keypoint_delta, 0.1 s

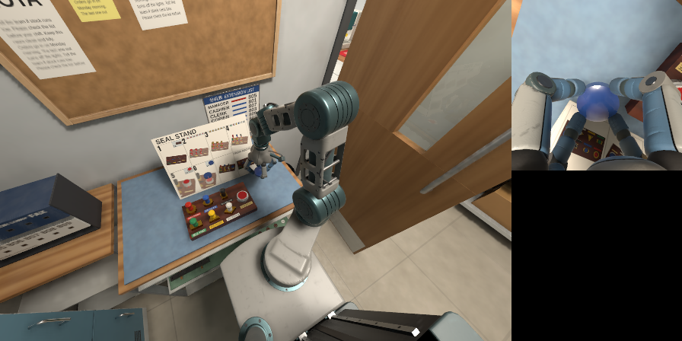R 22 644 503, 1 100 1, -97 1 -24, 51, tips 0 -33 157, 36 0 157, 0 37 157, -35 0 157. Base. Head -26 52. Camera 750, 0 79 61, 100 0 0

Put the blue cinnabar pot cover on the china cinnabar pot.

R468506459483500497513499500t500511496i484500494m500484495r515500494 B500500500
